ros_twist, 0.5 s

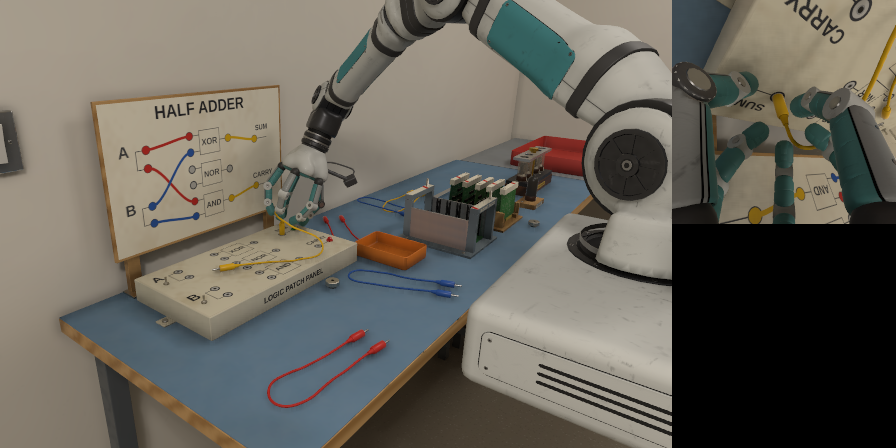R 713 -148 86, 16 42 -89, 28 85 45, 53, tips 0 -47 146, 21 -7 147, 16 23 147, -17 23 147, -21 -7 147. Base. Camera 24 591 440, 56 -75 -35, -80 -61 1

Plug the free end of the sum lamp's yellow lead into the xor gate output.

twist: {linear: {x: -0.007, y: 0.036, z: 0.114}, angular: {x: -0.03, y: 0.25, z: -0.52}}
gripper: {position: 0.053}
thumb: {thumb_x: 0.000, thumb_y: 0.000, thumb_z: 0.000}
index: {index_x: 0.000, index_y: 0.000, index_z: 0.000}
middle: {middle_x: 0.000, middle_y: 0.000, middle_z: 0.000}
ring: {ring_x: 0.000, ring_y: 0.000, ring_z: 0.000}
little: {little_x: 0.000, little_y: 0.000, little_z: 0.000}
cmd_vel: {linear: {x: 0.000, y: 0.000}, angular: {z: 0.000}}
